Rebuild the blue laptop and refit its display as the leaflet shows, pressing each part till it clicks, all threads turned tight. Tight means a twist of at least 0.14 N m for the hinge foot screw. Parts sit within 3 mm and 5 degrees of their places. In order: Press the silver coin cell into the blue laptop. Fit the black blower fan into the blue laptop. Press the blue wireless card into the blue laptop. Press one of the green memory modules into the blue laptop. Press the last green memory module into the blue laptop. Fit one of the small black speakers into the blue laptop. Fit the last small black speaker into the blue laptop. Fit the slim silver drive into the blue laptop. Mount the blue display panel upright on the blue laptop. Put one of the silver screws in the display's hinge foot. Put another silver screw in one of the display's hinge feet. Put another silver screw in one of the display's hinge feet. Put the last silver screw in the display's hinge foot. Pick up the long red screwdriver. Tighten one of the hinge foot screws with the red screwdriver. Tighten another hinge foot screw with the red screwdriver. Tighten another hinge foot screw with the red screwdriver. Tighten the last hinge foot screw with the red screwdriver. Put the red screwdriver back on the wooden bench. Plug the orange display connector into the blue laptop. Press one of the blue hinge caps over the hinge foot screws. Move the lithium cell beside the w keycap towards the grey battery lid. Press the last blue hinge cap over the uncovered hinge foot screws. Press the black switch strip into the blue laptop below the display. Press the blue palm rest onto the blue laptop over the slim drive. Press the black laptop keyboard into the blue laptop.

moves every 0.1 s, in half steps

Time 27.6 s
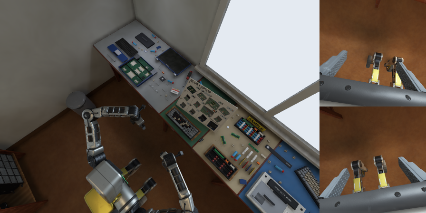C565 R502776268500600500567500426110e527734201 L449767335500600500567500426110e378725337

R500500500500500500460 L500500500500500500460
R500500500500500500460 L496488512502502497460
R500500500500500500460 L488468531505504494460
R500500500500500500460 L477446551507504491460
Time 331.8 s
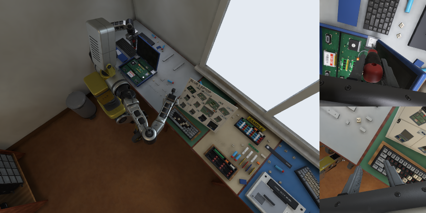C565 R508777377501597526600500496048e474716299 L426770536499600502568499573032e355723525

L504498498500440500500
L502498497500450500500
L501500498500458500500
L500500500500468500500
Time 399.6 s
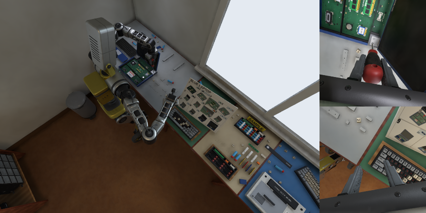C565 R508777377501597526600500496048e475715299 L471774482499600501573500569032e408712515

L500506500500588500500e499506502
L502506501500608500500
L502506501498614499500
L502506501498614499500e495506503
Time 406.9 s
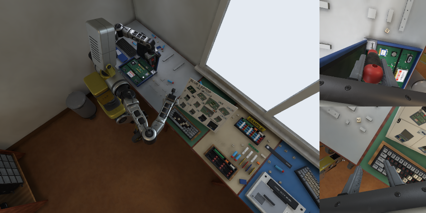C565 R508777377501597526600500496048e474715299 L471774482501600499417500445032e407715516

L498508499500610500500
L497508500500610500500e499506502
L497508500499608502500e500500500
L499508502499608502500e500502500
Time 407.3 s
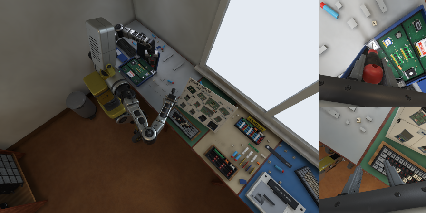C565 R508777377501597526600500496048e475715299 L471774482500600499402500520032e407715516

L499508502500608500500e504506498
L497508500500610500500e500504500
L499508502500610500500
L499508502500608500500
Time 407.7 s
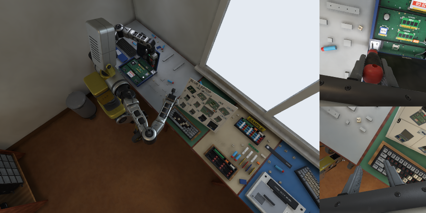C565 R508777377501597526600500496048e474715299 L471774482499600499437500578032e407716516

L499508502500608500500
L499508502500610500500e500500500
L500506503500602500500
L502506501500564500500
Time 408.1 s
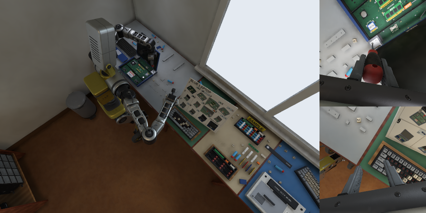C565 R508777377501597526600500496048e474715299 L470774482499600501518500598032e407716516

L500506500500526500500
hold
hold
L500498500
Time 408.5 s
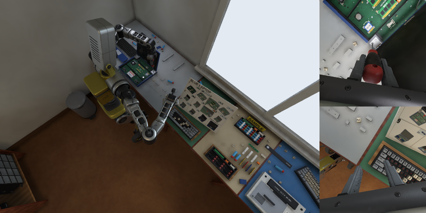C565 R508777377501597526600500496048e474715299 L471774482499600501529499596032e407716516

L500490500500494500500
L500488500500458500500
L500492500500418500500
L500498500500398500500e500496500
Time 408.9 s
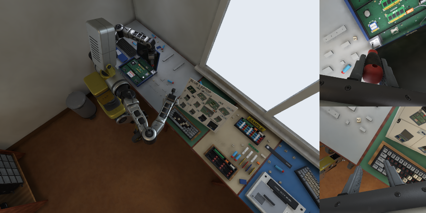C565 R508777377501597526600500496048e474715299 L471772482499600501499499600032e407716516

L500500500500394500500
L501500498500392500500
L501500498500392500500e500498500
L501500498500394500500
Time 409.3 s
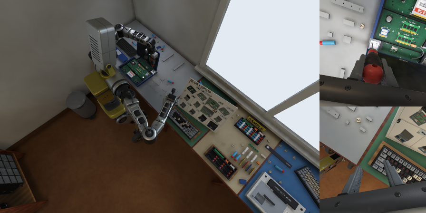C565 R508777377501597526600500496048e475715299 L471772482499600499422500562032e407715516

L501500498500394500500e496494502
L501500498500394500500
L500498500500394500500e496494502
L500500500500394500500
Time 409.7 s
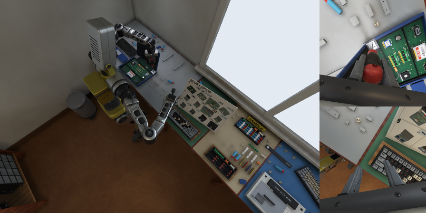C565 R508777377501597526600500496048e475715299 L471772482500600499401500489032e407714516

L502500501500394500500e497490500
L503500500500394500500
L502498501500392500500
L500500500500392500500
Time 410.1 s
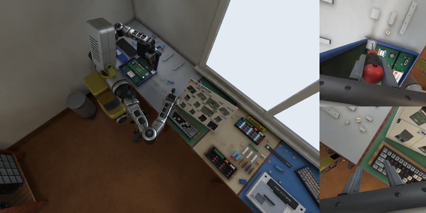C565 R508777377501597526600500496048e474715299 L471772482501600499438500422032e407713516

L500500500500394500500e501490498
L500500500500394500500
L502498501500394500500
L500500503500394500500
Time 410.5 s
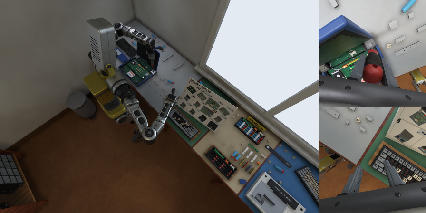C565 R508777377501597526600500496048e474715299 L471772482501600500511500401032e407712516

L499500502498394499500e497490500
L499500502498394499500
L499498502500392500500
L499500502500392500500
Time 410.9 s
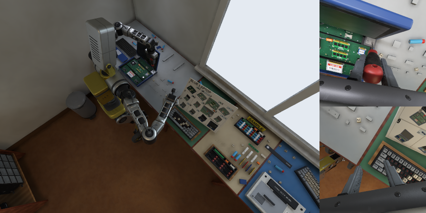C565 R508777377501597526600500496048e475715299 L471772482501600501578499438032e407710516

L500502500500400500500
L500510500500438500500
L500518500500484500500e504502498
L500514500500540500500e500502500
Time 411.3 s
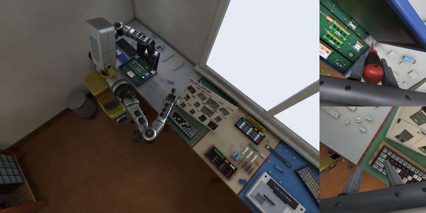C565 R508777377501597526600500496048e475715299 L471774483501600501594499466032e407711515

L501508498500584500500e500502500
L501508498500604500500
L500508500500608500500
L500508500500608500500
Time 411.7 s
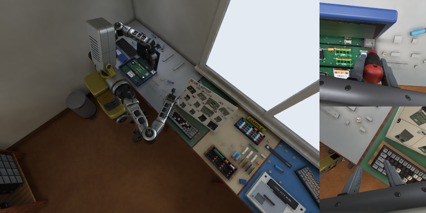C565 R508777377501597526600500496048e475715299 L471774482502600500547500411032e407712515

L500508500500608500500
L498508499500608500500e499506502
L498508499500610500500e500500500
L498508499500610500500
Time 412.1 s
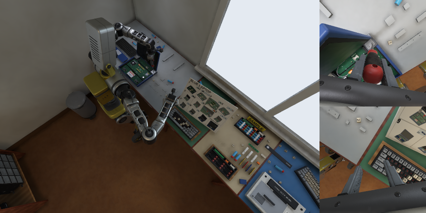C565 R508777377501597526600500496048e475715299 L471774482502600499470500405032e407712516

L500508500500608500500
L500508500500608500500
L498508499500610500500e504504498
L498508499500610500500
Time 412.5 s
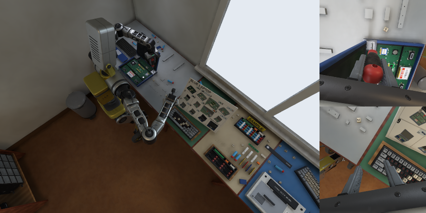C565 R508777377501597526600500496048e475715299 L471774482501600499411500454032e407714516

L499508502500608500500
L499508502500608500500
L499508502500608500500
L499508502500608500500e500500500
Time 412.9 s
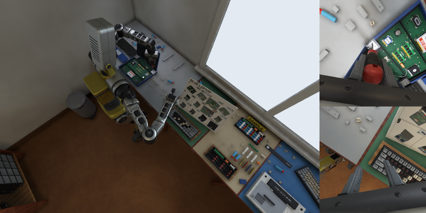C565 R508777377501597526600500496048e474715299 L471774482499600499404500529032e407715516

L499508502500610500500
L499508502500610500500
L499508502500608500500
L499508502500608500500e500504500
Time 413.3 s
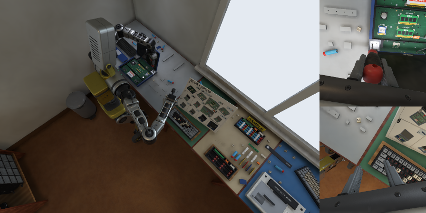C565 R508777377501597526600500496048e475715299 L471774482499600500453500588032e407716516

L499508502500610500500e500502500
L500508500500610500500e500502500
L502508501500602500500
L502508501500564500500
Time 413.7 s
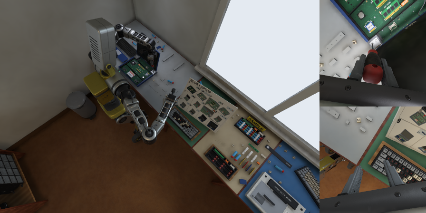C565 R508777377501597526600500496048e475715299 L471774482499600501524499597032e408715515

L499508502498526499500
hold
L500508500
L500506500
L500498500
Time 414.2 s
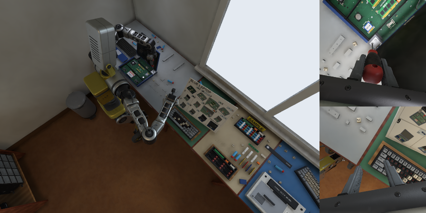C565 R508777377501597526600500496048e474715299 L470774482499600501529499596032e407716516

L500490500500494500500
L500488500500456500500
L501492498500416500500
L501498498500398500500e501490498
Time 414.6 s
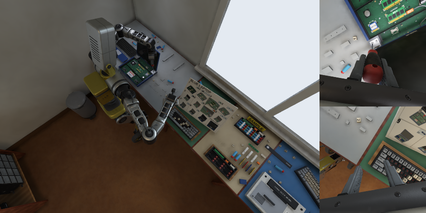C565 R508777377501597526600500496048e474715299 L470772482499600500489500599032e407715516

L501500498500396500500
L501500498500394500500
L500500500500394500500
L500500500500394500500e496494502
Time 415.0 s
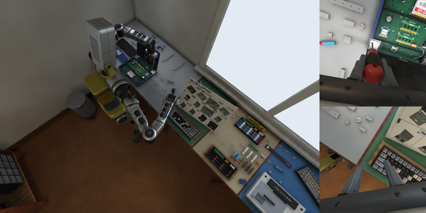C565 R508777377501597526600500496048e474715299 L471773482499600499422500563032e407714516

L500500500500394500500
L501498498500392500500
L503500500500392500500e501492498
L502500501500394500500
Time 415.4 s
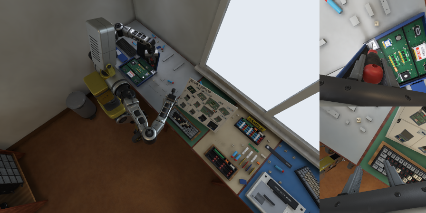C565 R508777377501597526600500496048e475715299 L471773482500600499401500489032e407713516

L500498500500394500500
L500500500500394500500
L502500501500394500500e501492498
L502500501500394500500
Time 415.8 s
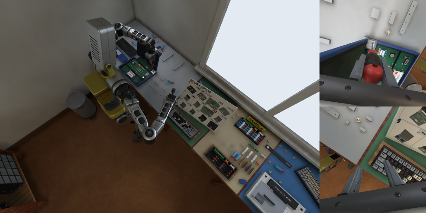C565 R508777377501597526600500496048e475715299 L471772482501600499437500422032e407712516

L500498500498392499500
L500500500498392499500e497492500
L500500500500394500500
L500500500500394500500
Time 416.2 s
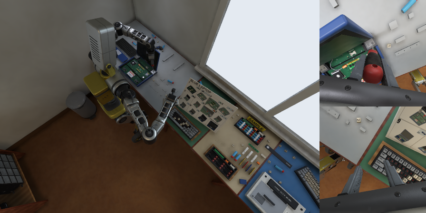C565 R508777377501597526600500496048e475715299 L471772482502600500511500401032e407711516

L500500503500394500500
L500500503500394500500e502488497
L499500502500394500500
L500498500500394500500
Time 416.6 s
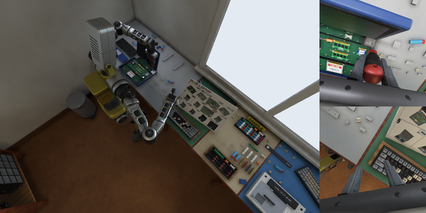C565 R508777377501597526600500496048e475715299 L471773483501600501578500437032e407709515

L497502500500400500500
L500510500500436500500
L500518500500484500500e500502500
L500514500500540500500e500502500
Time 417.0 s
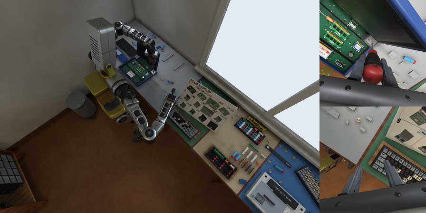C565 R508777377501597526600500496048e475715299 L471774482501600501594500465032e407709515

L500508500500582500500e499506502
L500508500500604500500e498510503
L500508500500608500500e498510503
L500508500500608500500e498510503
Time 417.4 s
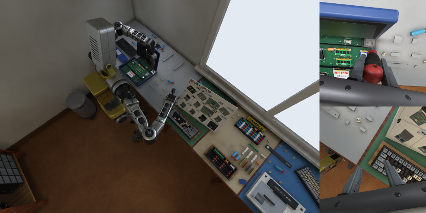C565 R508777377501597526600500496048e475715299 L471774482502600500547500412032e407710515

L500508500500608500500e498512503
L500508500500610500500e503510500
L498508499500610500500
L498508499500608500500
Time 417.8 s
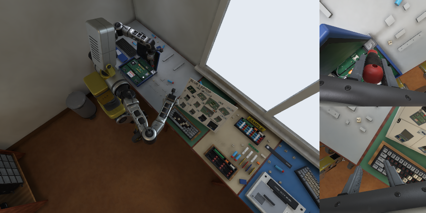C565 R508777377501597526600500496048e475715299 L471774482502600499480500402032e407711516

L498508499500608500500
L498508499500610500500e504504498
L498508499500610500500
L498508499500608500500
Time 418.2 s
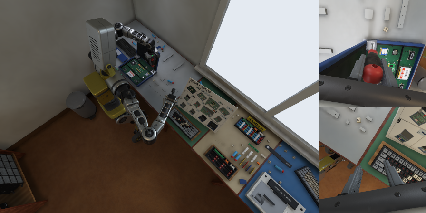C565 R508777377501597526600500496048e475715299 L471774482501600499412500453032e407712516

L499508502500608500500
L499508502500610500500e504504498
L499508502500610500500
L499508502500608500500
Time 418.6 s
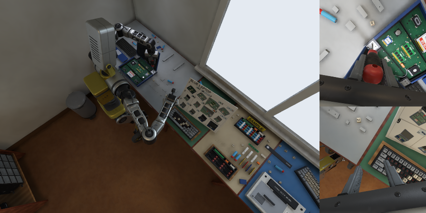C565 R508777377501597526600500496048e474715299 L471774482499600498405500530032e407713516

L499508502500608500500
L499508502500608500500e504504498
L499508502500610500500e500500500
L499508502500610500500
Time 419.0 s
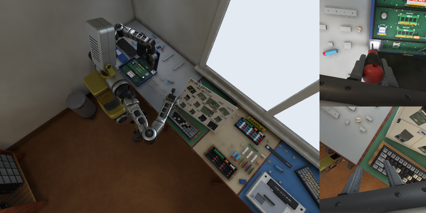C565 R508777377501597526600500496048e474715299 L471774482499600499454500589032e407714515

L499508502500608500500
L499508502500608500500
L499508502500602500500e500500500
L499508502500566500500e500498500
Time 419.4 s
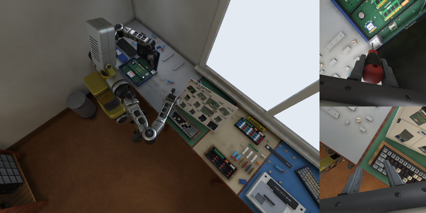C565 R508777377501597526600500496048e475715299 L470774482499600501524500597032e407715516

L500508500500526500500e500502500
hold
hold
L499498502
L499490502500494500500
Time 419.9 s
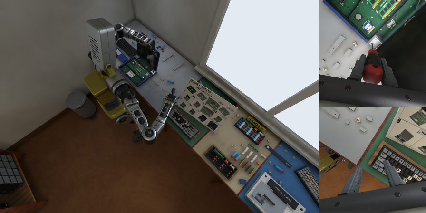C565 R508777377501597526600500496048e474715299 L470774482499600501529499596032e407715516

L500488500500458500500
L501492498500418500500
L501498498500398500500
L500500500500394500500e500496500
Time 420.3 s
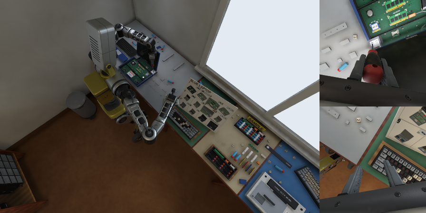C565 R508777377501597526600500496048e474715299 L470773482499600500489500599032e407714516

L500500500500394500500
L501498498500394500500e497488500
L501500498500394500500
L501498498500394500500
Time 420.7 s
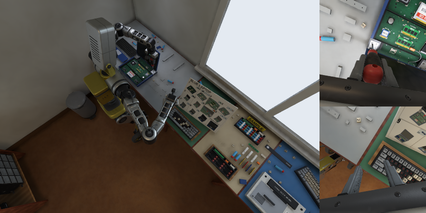C565 R508777377501597526600500496048e475715299 L471773482499600499416500555032e407713516

L501500498500392500500
L502500501500392500500e500496500
L502500501500394500500
L500500500500394500500e497490500
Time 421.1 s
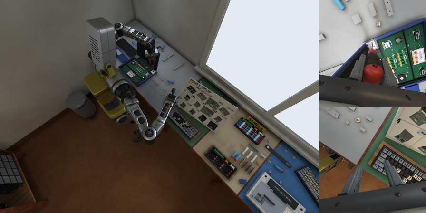C565 R508777377501597526600500496048e475715299 L471772482500600499402500479032e407712516

L500500500500394500500
L502498501500394500500
L502500501500394500500e501492498
L502500501500394500500
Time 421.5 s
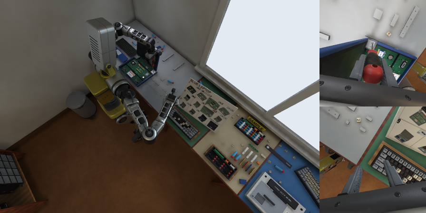C565 R508777377501597526600500496048e475715299 L471773482501600499437500422032e407711516

L500500500500394500500
L500500500500392500500e498488499
L499500502500392500500
L500498500500394500500
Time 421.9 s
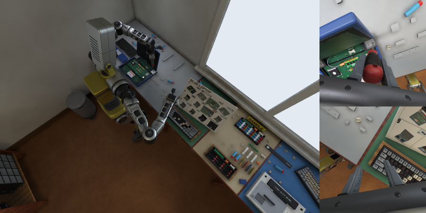C565 R508777377501597526600500496048e475715299 L471773482502600500511500401032e407709515

L499500502500394500500
L499500502500394500500e502490497
L499500502500394500500
L500500500498400499500
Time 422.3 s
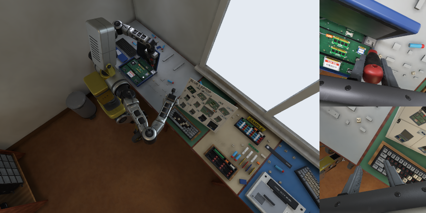C565 R508777377501597526600500496048e475715299 L471773483501600501584500445032e407707515

L500510500498436499500
L500518500500484500500
L500514500502540501500e504504498
L500508500500582500500e499506502
